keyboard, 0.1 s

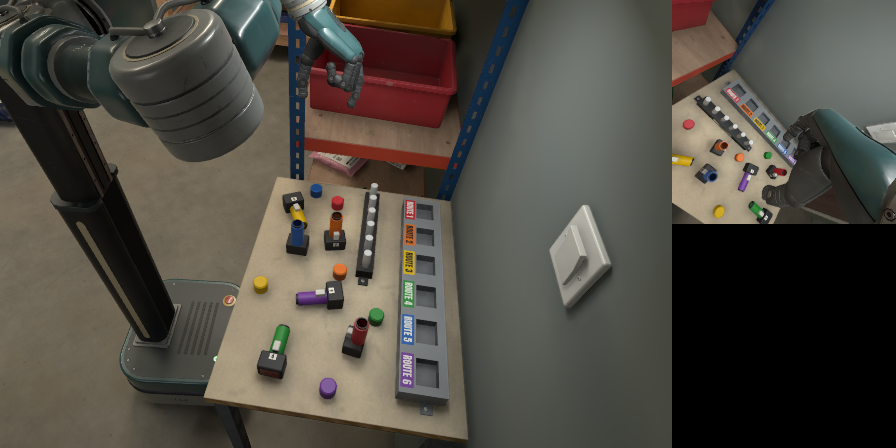R 14 381 617, -14 98 -17, 99 14 1, 44, tips 15 6 124, 16 87 125, 6 43 74, -10 40 66, -21 39 59. Base. Camera 786, 5 75 66, 100 -7 0

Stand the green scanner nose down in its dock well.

> d2 f18 s16 k2 j1 thumb 1 0 0 middle -1 0 1 little -1 0 1
